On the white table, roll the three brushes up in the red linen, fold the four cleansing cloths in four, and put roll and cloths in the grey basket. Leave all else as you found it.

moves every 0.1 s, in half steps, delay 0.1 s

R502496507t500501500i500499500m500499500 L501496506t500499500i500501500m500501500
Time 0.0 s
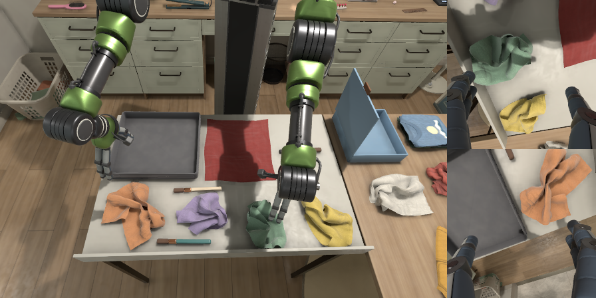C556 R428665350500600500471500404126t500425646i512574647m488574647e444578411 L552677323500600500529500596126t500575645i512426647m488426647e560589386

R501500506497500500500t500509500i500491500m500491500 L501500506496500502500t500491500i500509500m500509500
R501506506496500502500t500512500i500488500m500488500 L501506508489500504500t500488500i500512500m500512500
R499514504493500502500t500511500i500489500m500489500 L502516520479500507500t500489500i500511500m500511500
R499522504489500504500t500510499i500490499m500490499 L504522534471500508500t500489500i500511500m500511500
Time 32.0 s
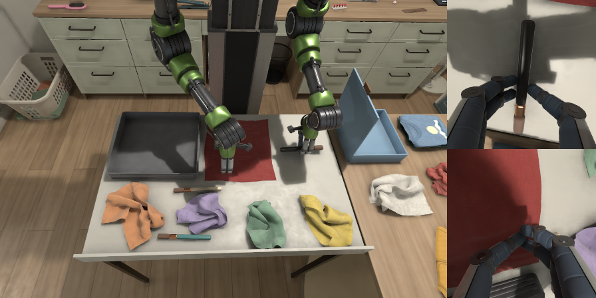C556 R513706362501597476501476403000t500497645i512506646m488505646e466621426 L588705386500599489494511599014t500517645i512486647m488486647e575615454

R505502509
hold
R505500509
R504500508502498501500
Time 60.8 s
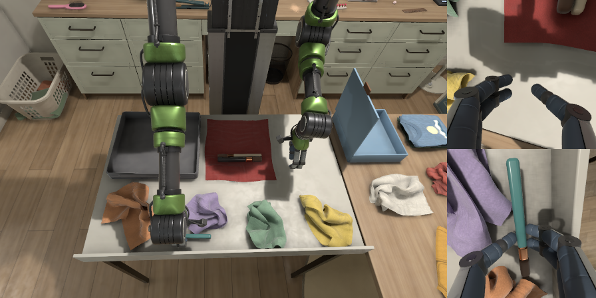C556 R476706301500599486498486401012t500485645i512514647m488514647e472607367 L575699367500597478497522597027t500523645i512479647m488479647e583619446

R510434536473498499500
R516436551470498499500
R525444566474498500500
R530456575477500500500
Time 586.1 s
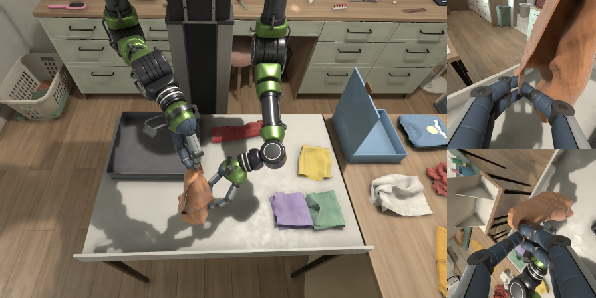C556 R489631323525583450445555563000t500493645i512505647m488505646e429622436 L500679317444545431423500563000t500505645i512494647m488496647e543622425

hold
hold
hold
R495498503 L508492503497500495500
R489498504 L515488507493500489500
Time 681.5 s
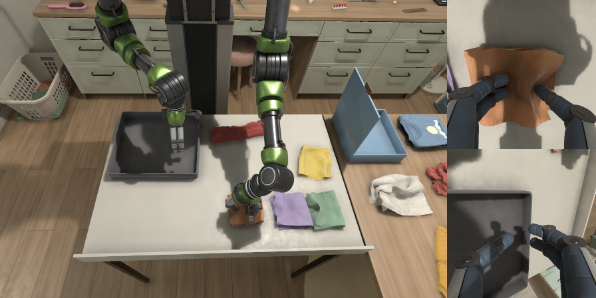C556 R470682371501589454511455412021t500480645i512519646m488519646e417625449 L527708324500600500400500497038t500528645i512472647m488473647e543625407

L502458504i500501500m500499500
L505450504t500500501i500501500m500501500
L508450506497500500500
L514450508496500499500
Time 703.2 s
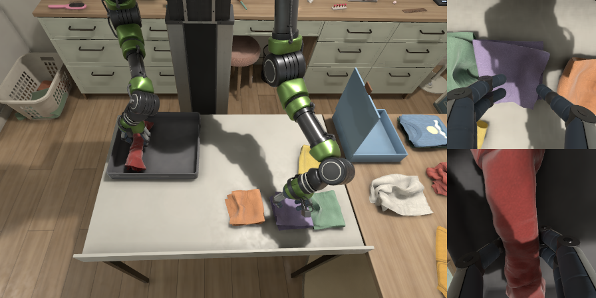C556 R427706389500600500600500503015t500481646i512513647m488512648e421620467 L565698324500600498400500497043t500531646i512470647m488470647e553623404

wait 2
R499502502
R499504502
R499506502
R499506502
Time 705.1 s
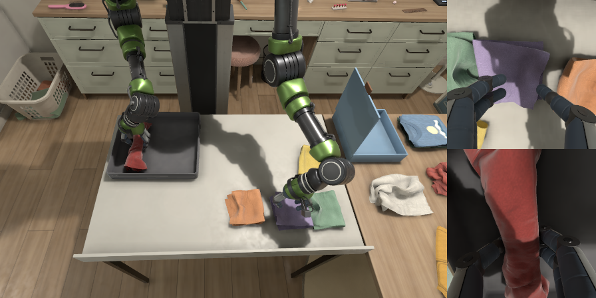C556 R426708389500600500600500503014t500481646i512513647m488511648e422620467 L565698324500600498400500497043t500531646i512470647m488470647e553623404

Rt500489500i500515500m500513500
Rt500478500i500521500m500528499
Rt500477500i500523500m500528499
Ri500519500m500522499
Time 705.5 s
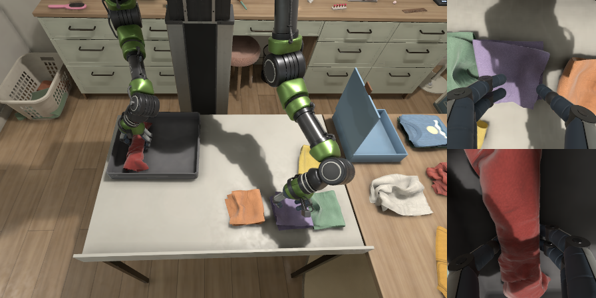C556 R426708389500600500600500503043t500467646i512528647m488528648e422620467 L565698324500600498400500497043t500531646i512470647m488470647e553623404

Ri500511499m500511499
Rt500498500m500504499
hold
R502498501m500499500
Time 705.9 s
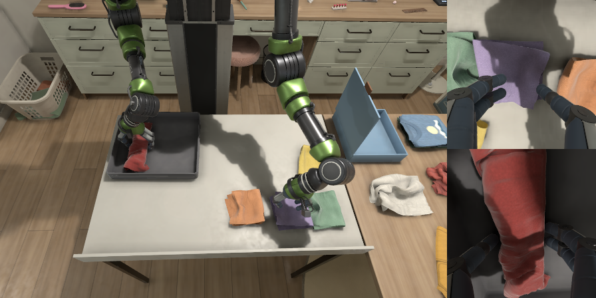C556 R426708389500600500600500503068t500457645i512542646m488542646e422620467 L565698324500600498400500497043t500531646i512470647m488470647e553623404

hold
hold
R502498501
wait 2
R500498503
hold
R500496503
hold
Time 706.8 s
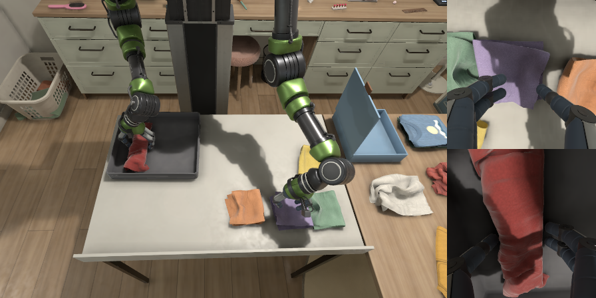C556 R427708389500600500600500503068t500457645i512542646m488542646e421620467 L565698324500600498400500497043t500531646i512470647m488470647e553623404

hold
R502498501
hold
hold
R499498502
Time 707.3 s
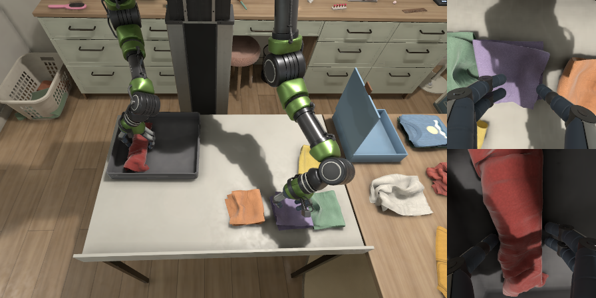C556 R427707389500600500600500503068t500457645i512542646m488542646e421620467 L565698324500600498400500497043t500531646i512470647m488470647e553623404

hold
R499496502
hold
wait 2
R500486503t500497500i500503500m500503500
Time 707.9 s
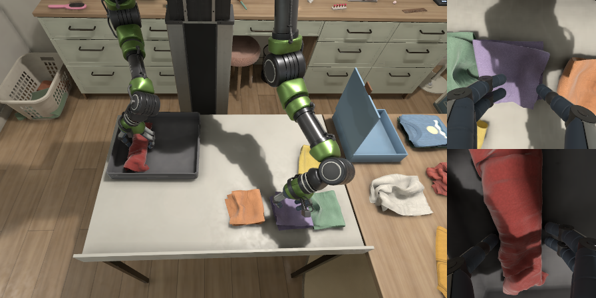C556 R427707389500600500600500503068t500457645i512542646m488542646e421620467 L565698324500600498400500497043t500531646i512470647m488470647e553623404

R500472503t500495500i500505500m500505500
R500450503
R500436500
R497428495497502500500
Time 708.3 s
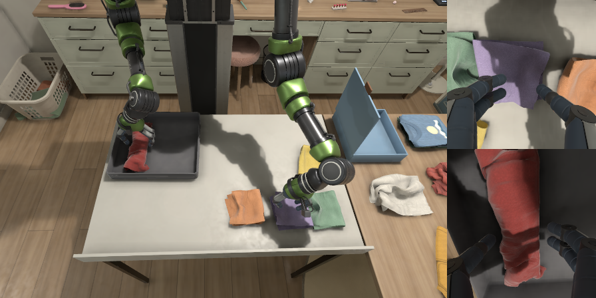C556 R427702390500600500600500503076t500453645i512546646m488546646e421619468 L565698324500600498400500497043t500531646i512470647m488470647e553623404

R495428483493502499500
R492436471488504498500
R490444458483506499500
R487452449480508499500
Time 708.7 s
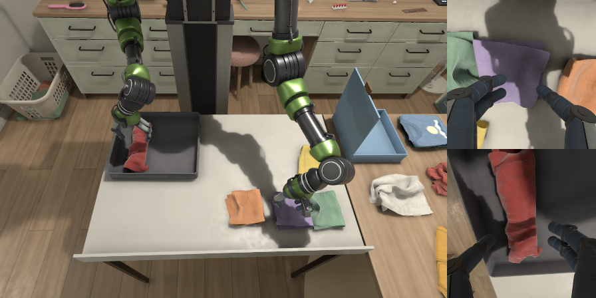C556 R426691386500600496600500502077t500452645i512546646m488546646e421618471 L565698324500600498400500497043t500531646i512470647m488470647e553623404

R483458441478510498500
R482464439478510498500
R479468437481508498500
R478470434481508498500
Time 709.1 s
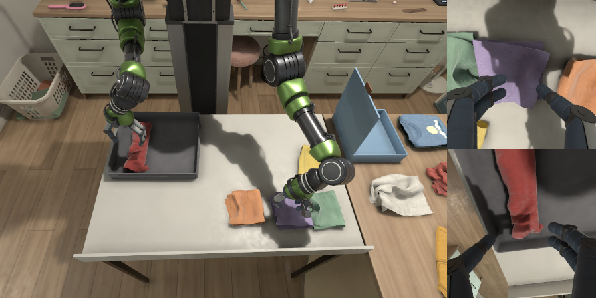C556 R424684376501599484600499496077t500452645i512546646m488546646e425619469 L565698323500600498400500497043t500531646i512470647m488470647e553623404

R475472434483508499500
R474474433483508499500
R473476435484508498500
R470478435484506498500
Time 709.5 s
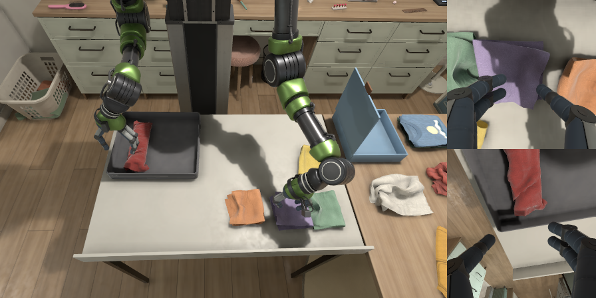C556 R420680365501597475600497492077t500452645i512546646m488546646e429622465 L565698324500600498400500497043t500531646i512470647m488470647e553623404

R470478435486506499500
R469480437486506499500
R467482435488506498500
R467486435488506498500
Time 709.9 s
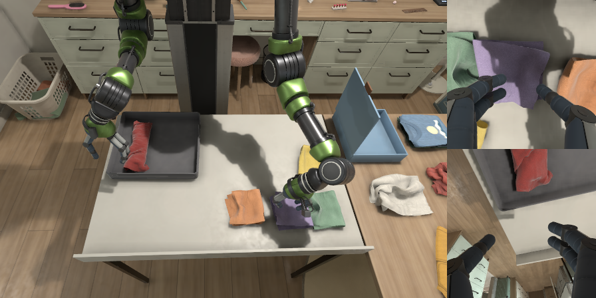C556 R415676354501594467599495489077t500452645i512546646m488546646e432624458 L565698324500600498400500497043t500531646i512470647m488470647e553623404

R465486434488506498500
R464488436490506497500
R463490437491506498500
R463492440491504498500
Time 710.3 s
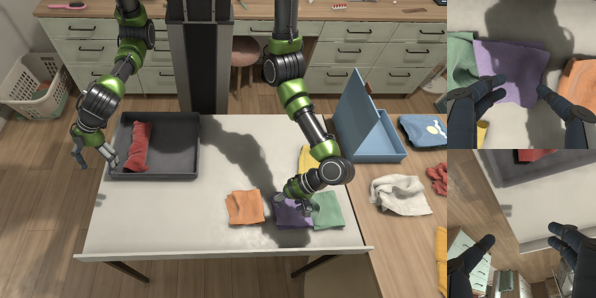C556 R409675343501592462599493486077t500452645i512546646m488546646e434626449 L565698323500600498400500497043t500531646i512470647m488470647e553623404

R467496445493504499500
R474496456494504498500
R479498468
R488498483
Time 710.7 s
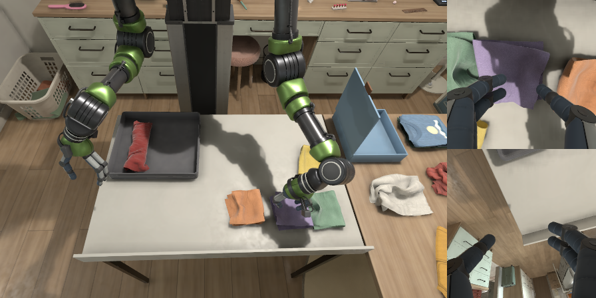C556 R404674333501591458598491484077t500452645i512546646m488546646e434628439 L565698323500600498400500497043t500531646i512470647m488470647e553623404

hold
hold
hold
L500506503
L500512503
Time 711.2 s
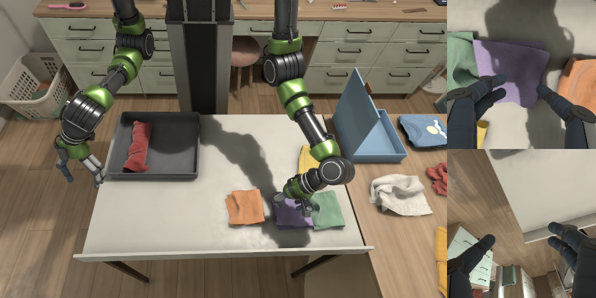C556 R403674332501591458598491484077t500452645i512546646m488546646e434628438 L565698324500600498400500497043t500531646i512470647m488470647e553623404

L502522501
L503530502503500500500
L503532502
L502530504
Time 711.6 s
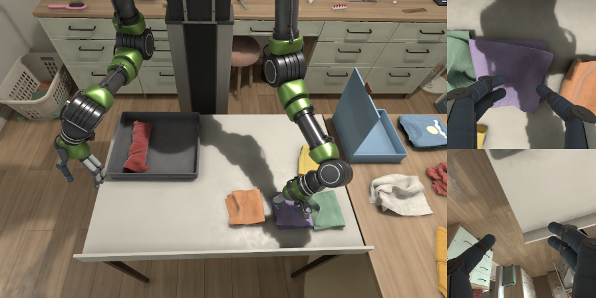C556 R403674332501591458598491484077t500452645i512546646m488546646e434628438 L565702324500600499400500497043t500531646i512470647m488470647e554623403

L502524504
L500518503
L500510503
hold
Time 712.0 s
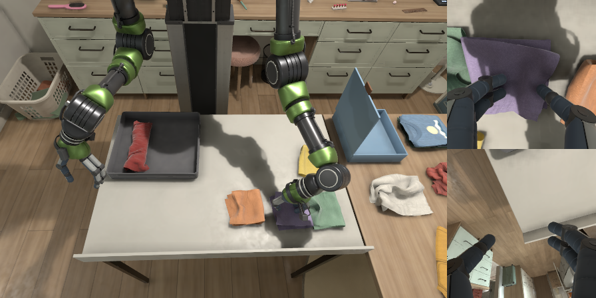C556 R403674332501591458598491484077t500452645i512546646m488546646e434628438 L565706324500600500400500497043t500531646i512470647m488470647e555622401

L500500500500500500500
hold
hold
L500498503
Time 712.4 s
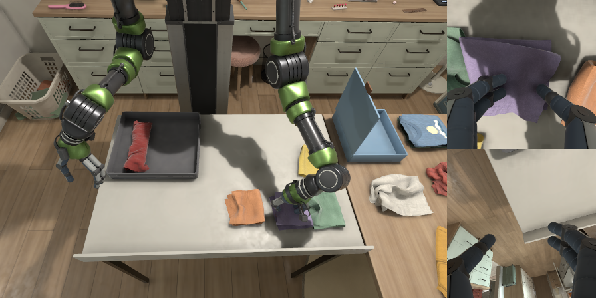C556 R403674332501591458598491484077t500452645i512546646m488546646e434628438 L565707324500600500400500497043t500531646i512470647m488470647e555622401

L500502503
L500510503
L500518503
L500524503
L499522502
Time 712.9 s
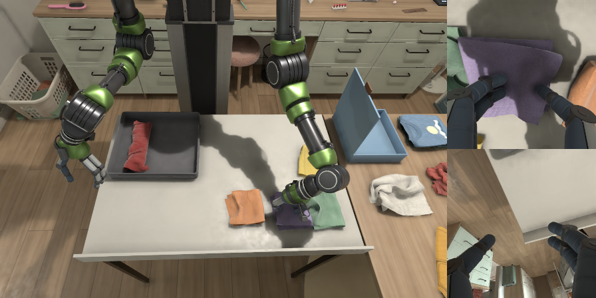C556 R403674332501591458598491484077t500452645i512546646m488546646e434628438 L565708324500600500400500497043t500531646i512470647m488470647e555621400

L499516502
Lt500501500
L500510503
L500508503
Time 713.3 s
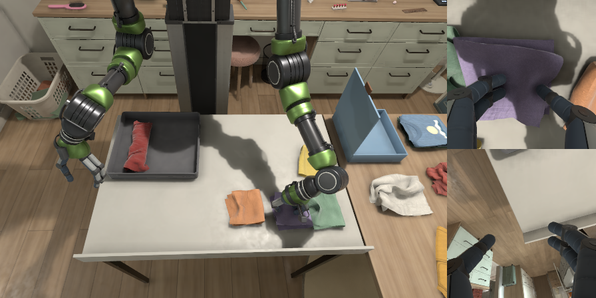C556 R403674333502591458598491484077t500452645i512546646m488546646e434628438 L565709324499600500400499497043t500530645i512470647m488470646e556621399

hold
hold
Lt500502501
Li500501500
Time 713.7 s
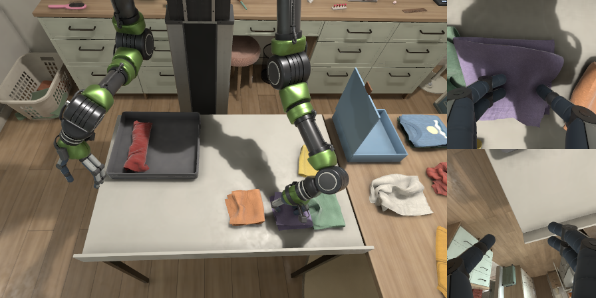C556 R403674332501591458598491484077t500452645i512546646m488546646e434628438 L565709324499600500400499497044t500531645i512470646m488470646e556621399

hold
Lt500497501i500504500m500504500
L500506503t500496500i500505500m500505500
hold
L500504503t500495500i500505500m500504500
Li500505500m500504500
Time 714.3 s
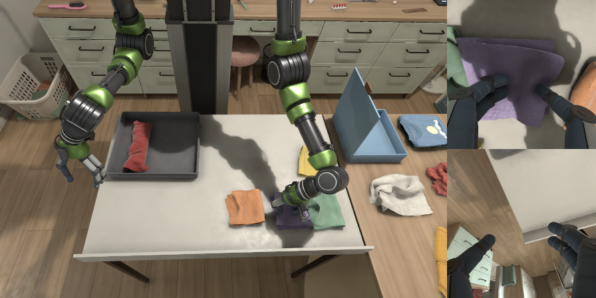C556 R403674332501591458598491484077t500452645i512546646m488546646e434628438 L565709324499600500400499498039t500529645i512473646m488473646e556621399

Lm500504500
Lt500496500i500505500m500504500
L499506504t500496500i500505500m500504500
Lt500496500i500505500m500504500
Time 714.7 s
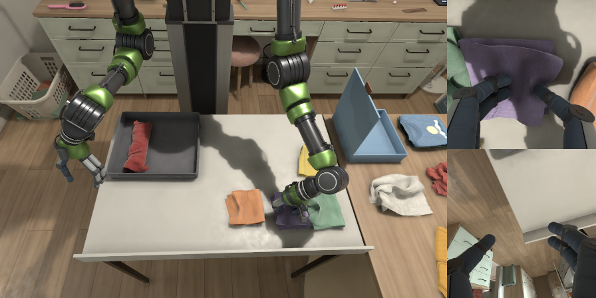C556 R403674332501591458598491484077t500452645i512546646m488546646e434628438 L565709324499600500400499497031t500526645i512478647m488478646e555621399

Lt500496500i500505500m500504500
L500504503t500501500i500505500m500504500
Li500505500m500505500
L502506504i500505500
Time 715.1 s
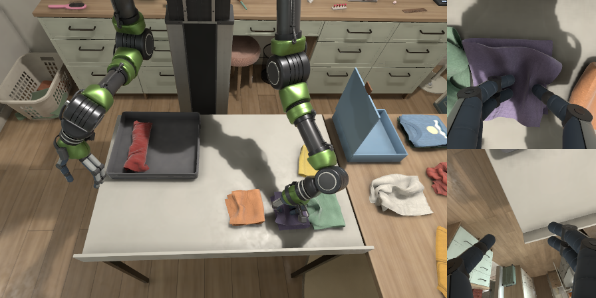C556 R403674332501591458598491484077t500452645i512546646m488546646e434628438 L565709324499600500400499497025t500524645i512482647m488481646e555621400

Li500506500m500505500
Lt500501501i500506500m500505500
L499504504i500506499m500505500
Li500507499m500505500
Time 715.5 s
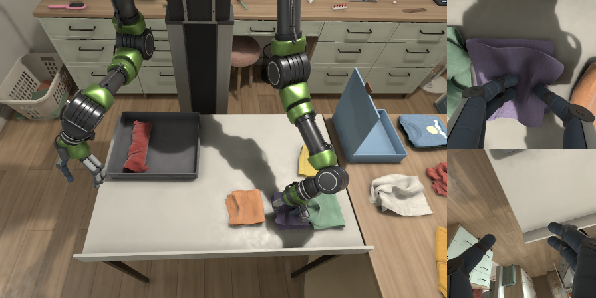C556 R403674332501591458598491484077t500452645i512546646m488546646e434628438 L566709324500600500400500497022t500526645i512487647m488487647e555621400

Lm500505500
Lt500501500i500505500m500505500
Li500505500m500505500
Li500505500m500506500
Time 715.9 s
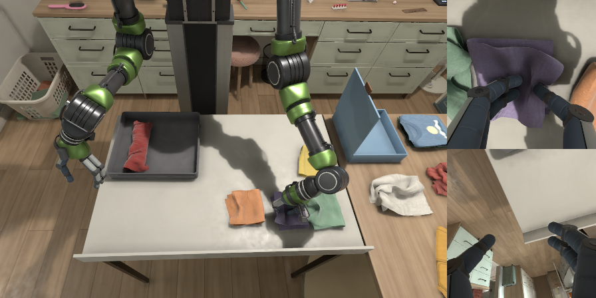C556 R403674332501591458598491484077t500452645i512546646m488546646e434628438 L565709324500600500400500497017t500526645i512493647m488491647e555621400

L498506503i500506500m500506500
Lm500507499
Lt500498500i500503499m500504499
L498504503t500491498i500507496m500507496
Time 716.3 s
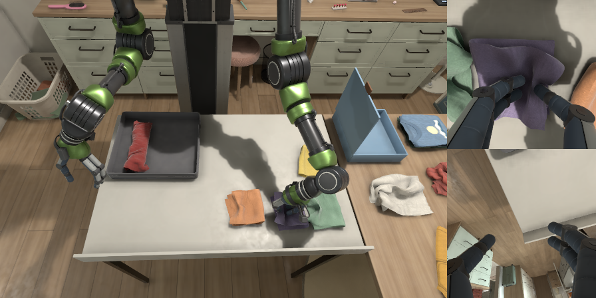C556 R403674332501591458598491484077t500452645i512546646m488546646e434628438 L566709324500600500400500497013t500527645i512497647m488496647e555621399

Lt500485496i500511494m500510495
L499504504t500485496i500510495m500510495
Lt500489497i500508497
L499504504i500507497m500507497
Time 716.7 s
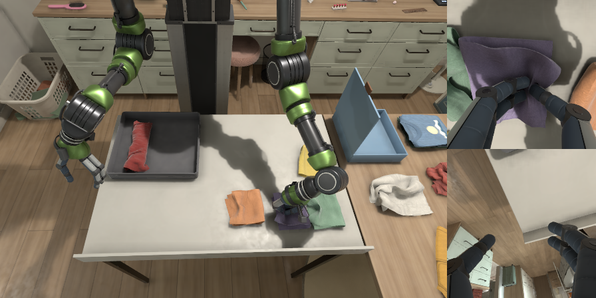C556 R403674332501591458598491484077t500452645i512546646m488546646e434628438 L565709324500600500400500497000t500520643i512503644m488502644e555621399

hold
Lt500489497i500508497m500508497
L500504503i500508496
hold
L500506503t500488496m500508496
hold
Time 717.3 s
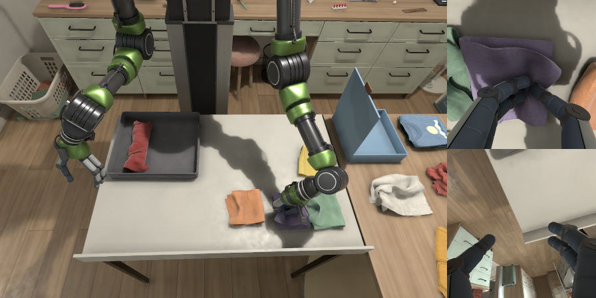C556 R403674332501591458598491484077t500452645i512546646m488546646e434628438 L565709324500600500400499497000t500520644i512504645m488502645e555621399

hold
hold
L502504504
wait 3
L500492503
L502482504501500498500
L503466505
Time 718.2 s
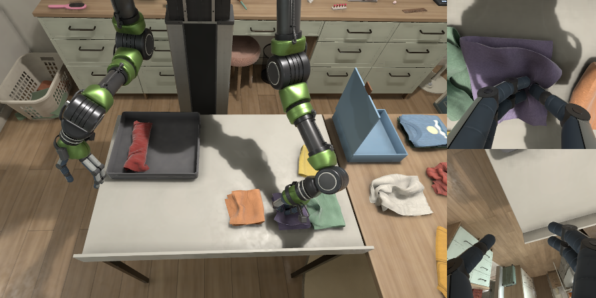C556 R403674332501591458598491484077t500452645i512546646m488546646e434628438 L565709324500600500400500497000t500519644i512504644m488502645e555621400

L505452504
L503442505
L503438505498500499500m500508496
L502438507496500499500
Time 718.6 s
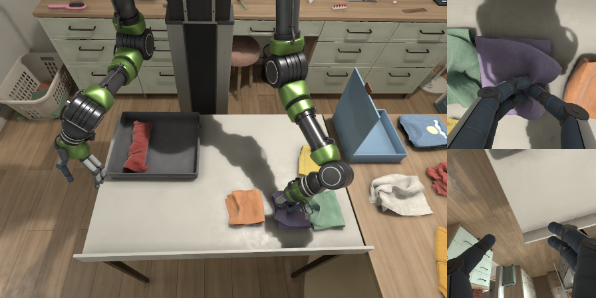C556 R403674332501591458598491484077t500452645i512546646m488546646e434628438 L566700324500600500400500497000t500518644i512504644m488503644e554623403

L501438508493498499500
L497438510493500499500
L493442515493500499500
L488446516493500499500
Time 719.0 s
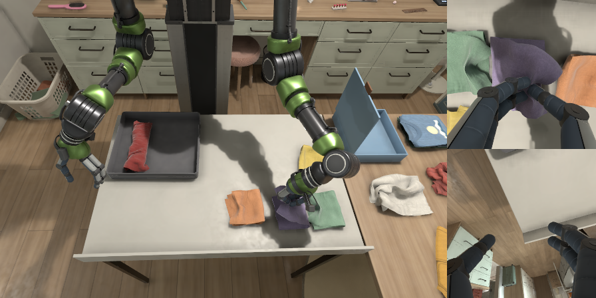C556 R403674332501591458598491484077t500452645i512546646m488546646e434628438 L566690325501600496400501497000t500518644i512504644m488503644e552625408

L485454516493500499500
L486462514
L487472513496500499500
L493484509497500500500
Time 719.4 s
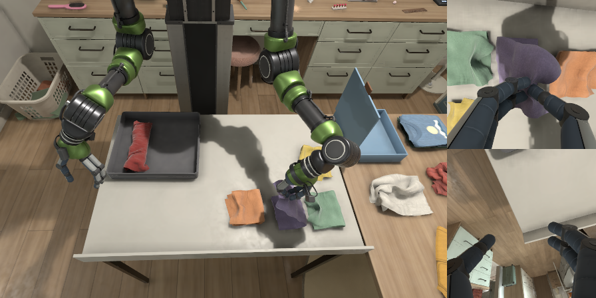C556 R403674332501591458598491484077t500452645i512546646m488546646e434628438 L564684328501600493400501497000t500518644i512504644m488503644e550626413

L496492505
hold
hold
hold
hold
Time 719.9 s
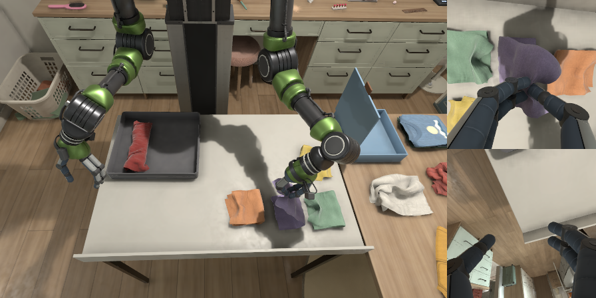C556 R403674332501591458598491484077t500452645i512546646m488546646e434628438 L563683328501600492400501497000t500518644i512504644m488503644e550626414

L504506498
L511514496502500501500
L519524492504500501500
L523532490506500502500
L527536488507500501500
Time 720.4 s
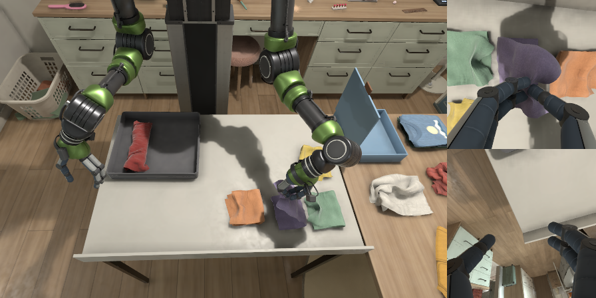C556 R403674332501591458598491484077t500452645i512546646m488546646e434628438 L565686327500600493400500497000t500518644i512504644m488503644e551626412

L527540488
L524540489506500499500
L524542489506500499500
L522542489
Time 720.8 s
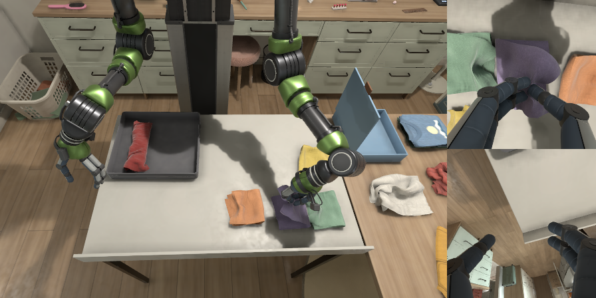C556 R403674332501591458598491484077t500452645i512546646m488546646e434628438 L570693324500600497400500497000t500518644i512504644m488503644e555623405

L520544491504500501500
L515546491
L509546495503500500500
L504546498
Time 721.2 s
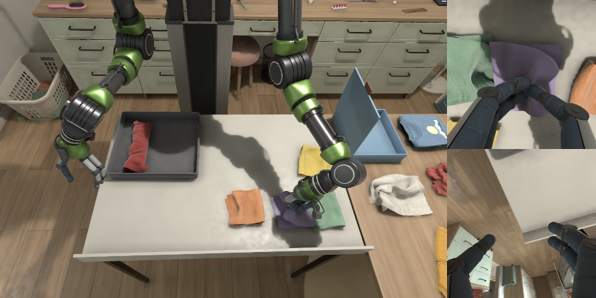C556 R403674332501591458598491484077t500452645i512546646m488546646e434628438 L573700323500600499400499497000t500518644i512504644m488503644e557622401

L500542500
L497532500
L497524500
hold
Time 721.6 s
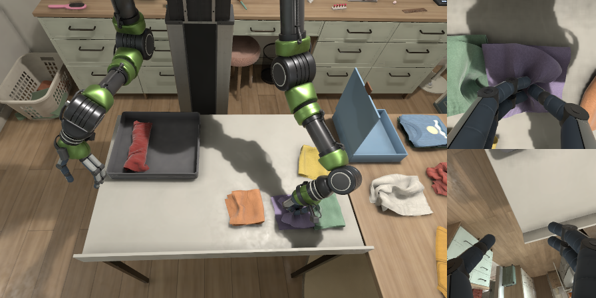C556 R403674332501591458598491484077t500452645i512546646m488546646e434628438 L573707323500600500400500497000t500518644i512504644m488503644e558620397

L499506502
hold
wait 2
L500500503
L499504502
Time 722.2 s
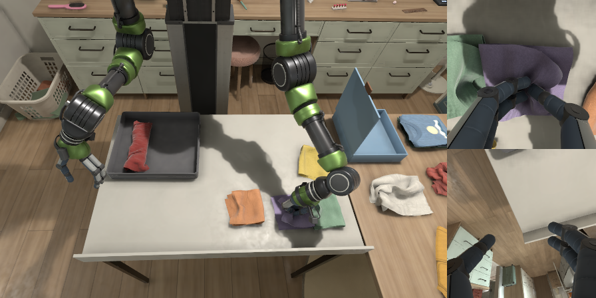C556 R403674332501591458598491484077t500452645i512546646m488546646e434628438 L573708322500600500400500497000t500518644i512504644m488503644e559620397

L499510502
L499510502
L499508502
hold
